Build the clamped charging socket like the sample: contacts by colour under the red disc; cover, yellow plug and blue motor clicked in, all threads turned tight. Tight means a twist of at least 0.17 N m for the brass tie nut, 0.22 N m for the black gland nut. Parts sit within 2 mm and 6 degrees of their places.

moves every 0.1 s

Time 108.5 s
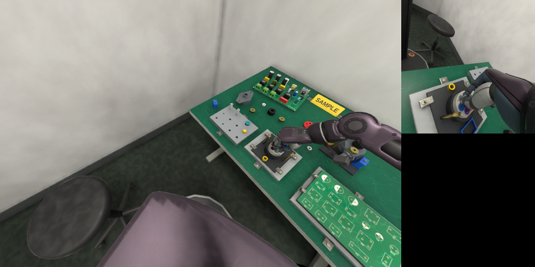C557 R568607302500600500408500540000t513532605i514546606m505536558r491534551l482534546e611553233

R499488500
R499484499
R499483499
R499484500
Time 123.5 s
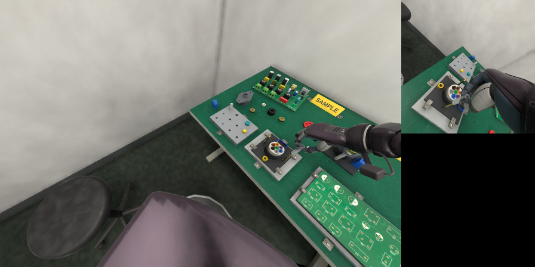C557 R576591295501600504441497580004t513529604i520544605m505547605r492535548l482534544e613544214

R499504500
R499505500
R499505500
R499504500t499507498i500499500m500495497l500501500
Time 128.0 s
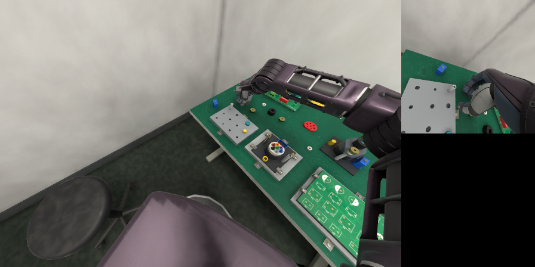C557 R539598355500600499496501600024t513521604i520557605m506558605r492534555l482532550e583544276

R478524533501511500500
R488531518501508500500e475517516
R496530506
R499523500
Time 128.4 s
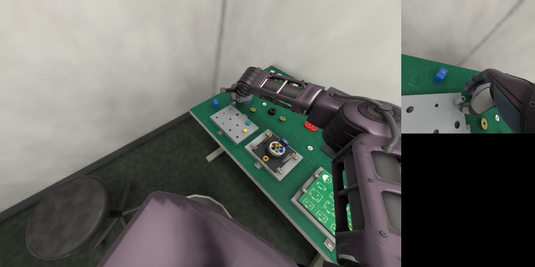C557 R535608362500600500506500600024t513521604i520557605m506558605r492534555l482532550e572550283

R500514499
hold
hold
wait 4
R500500500
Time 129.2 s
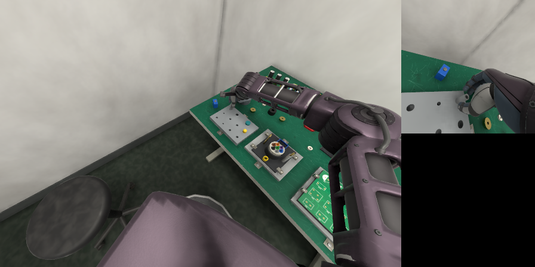C557 R535611362500600500505500600024t513521604i520557605m506558605r492534555l482532550e572552283

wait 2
R499499499
hold
Rt500505500i500495500m500496500
hold
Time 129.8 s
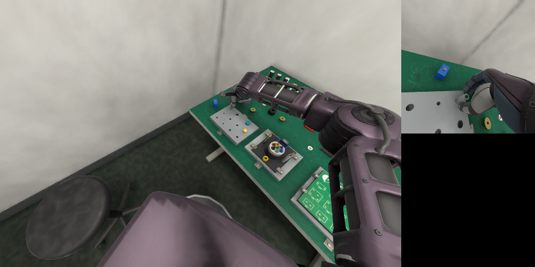C557 R535611362500600500505500600020t513523604i520555606m506556605r492534555l482532550e572552283

Ri500494500m500496500
Rt500504500i500494500m500496500
Rt500504500i500494500m500496500
Rt500504500i500494500m500496500
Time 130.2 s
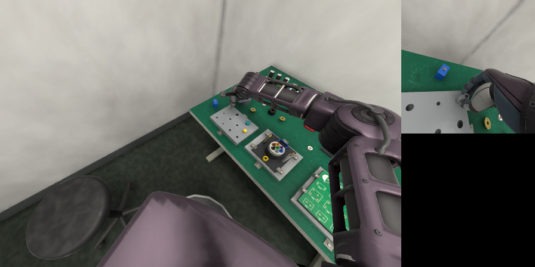C557 R535611362500600500505500600009t513528604i520548606m506551605r492534555l482532550e572552283

Rt500504500i500494500m500495500
Rt500504500i500494499m500495500
Rt500501500i500498499m500499500
Rt500507498i499497499m500499499r500500499l500500499
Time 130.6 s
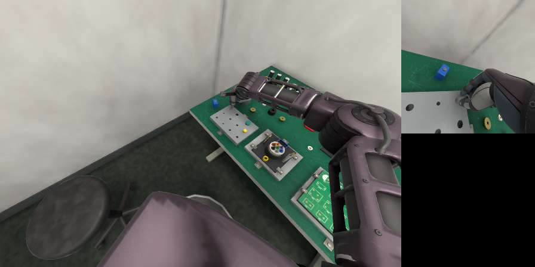C557 R535611362500600500505500600005t513528605i521544606m506549606r492534555l482532550e572552283

Rt501509497i499498499m499498498r500500497l501500498
Rt501510497i499496499m499496498
R499495499i499495498m500495498l501500498
R499486499t501506498r500500498l500500498
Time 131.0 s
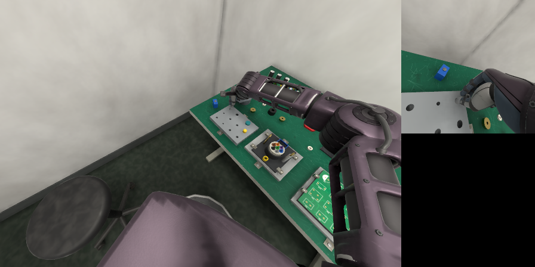C557 R535610361500600500505500600003t513531604i520543605m505549605r492534553l483532547e572552283

R500473500t500505499i499497499r500500498
R500462500l500501499
R502456495r500501499
R505453487m499496499e512470492
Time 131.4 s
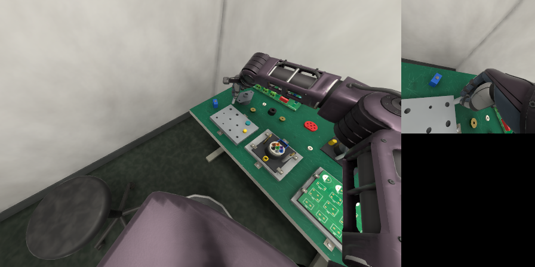C557 R536595360500600500505500600004t513530605i520543605m506549605r492534551l482533546e574545282

R512462476
R520476465t501507497
R525491457499501500500t501508497m500495498r499500499l500501499
R527497454
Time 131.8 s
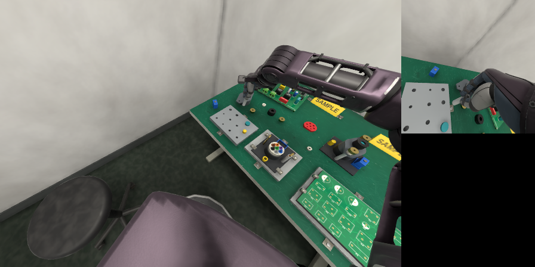C557 R544587346500600500506500600003t513531604i520543605m505549606r492535550l482534545e586537273

R526500453i499497499m500495497r500501498e535495463
R525500453l500500499e533495460
R525500454e530497459
R525501455e527500458
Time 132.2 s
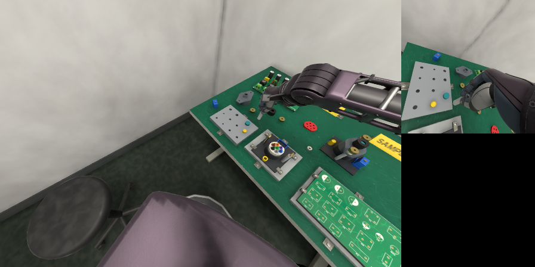C557 R555587328500600501506499600003t513531604i520543605m505549605r492536549l482534544e599536257

R523501460
R517502468
R512504477
R507506485t500507498i499498499m500495498
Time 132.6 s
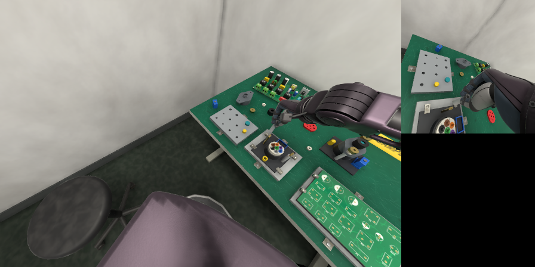C557 R562588316500600500506500600003t513531604i520543605m505549605r492536549l482534544e607537244

R504505491t500505498m500496498
Rr500500501l500500501
hold
hold
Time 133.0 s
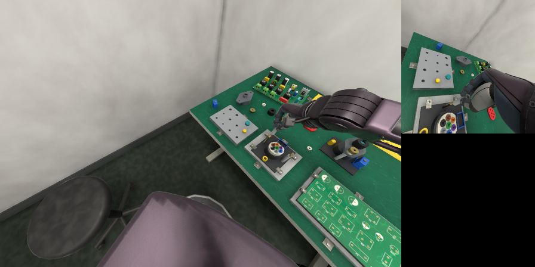C557 R563589314500600500506500600004t513530604i520543605m505549605r492535550l482534545e608538241

R499500500
hold
R499500500501500499500
R498501500504500499500
R497502500504500499500
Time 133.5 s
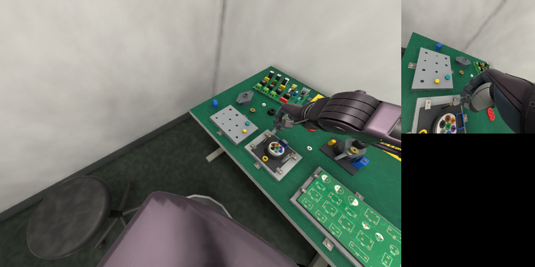C557 R563589314501600503506497600004t513530604i520543605m505549605r492535550l482534545e608538241

R498504500503500500500
R499505500
R499505500
R498504500
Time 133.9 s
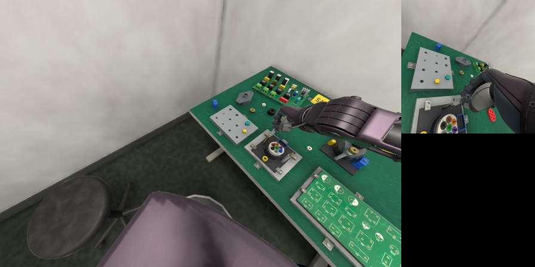C557 R563591314501600505506495600004t513530604i520543605m505549605r492535550l482534545e608540240

R498505500
R499505500
R499505500
R499504500
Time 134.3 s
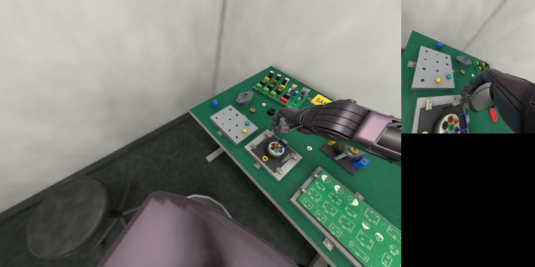C557 R563593314501600504506496600004t513530604i520543605m505549605r492535550l482534545e608541241

R499504500i500499500
R499503500
R499502500
hold
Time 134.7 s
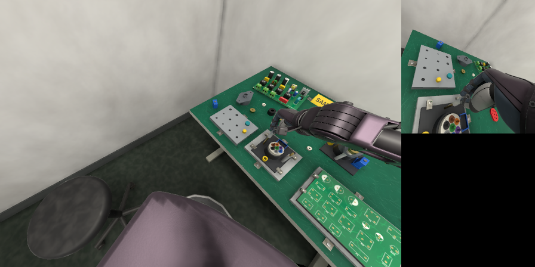C557 R563594314500600504506496600004t513530604i520544606m505549605r492535550l482534545e608542241

hold
hold
R499507500t500506499i499498499m500495498
R499515500
R499521499t501507498e499510503
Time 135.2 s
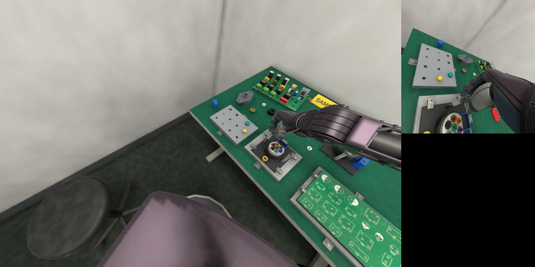C557 R563597314501600504506496600004t513530604i520544605m506549605r492535550l482534545e608544241

R499523500
R499522500
R499519500
R499514500
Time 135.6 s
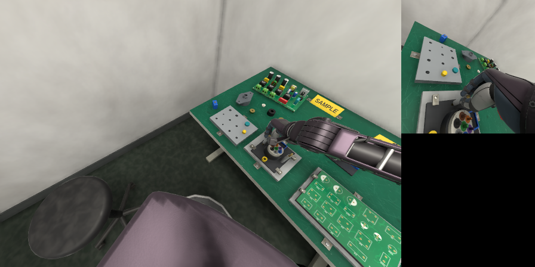C557 R562607314500600504506496600004t513530604i520544605m506548605r492535550l482534545e608550242

R499510500
hold
hold
R499500500
Rt499507499m500497499
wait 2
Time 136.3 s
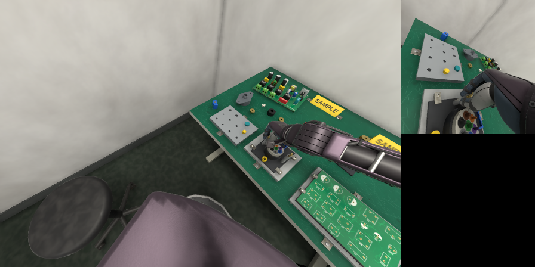C557 R562610314501600505506495600004t513530605i520544605m506549605r492535550l482534545e608552242

Rt500503499i500499500m500498499
Rt500500499i500499500m500499500
Rt500498500i500502500m500502500
Rt500496500i500504500m500504500
Rt500492500i501515500m500509500r500500501l500500501
Ri500513500r500498503
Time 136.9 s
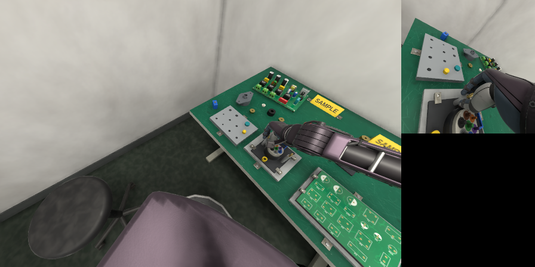C557 R562610314501600504506496600013t513525605i520549606m506553605r492535550l482534545e608552242

Rt500496500i500508500m500504500r500499504l500500502
Rr500499504
Rt500501500r500500502
Rr500500502l501499503
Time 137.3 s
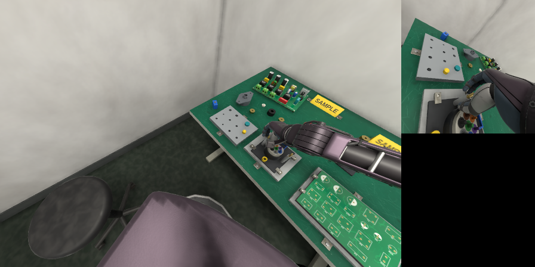C557 R562610314501600504506496600023t513522605i520557606m506557605r492534554l482534547e608552242

R499496500
R499488500
R499480500
R499473500
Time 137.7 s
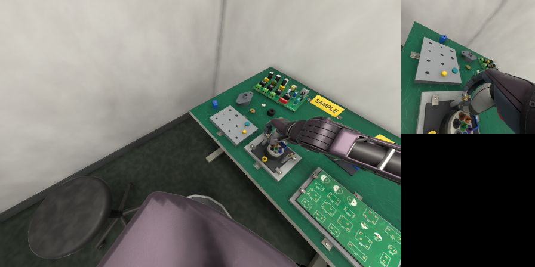C557 R562604314501600504506495600022t513522605i520557606m506557605r492534555l482533550e608549242

R499472500
R499476500
R499484500
hold
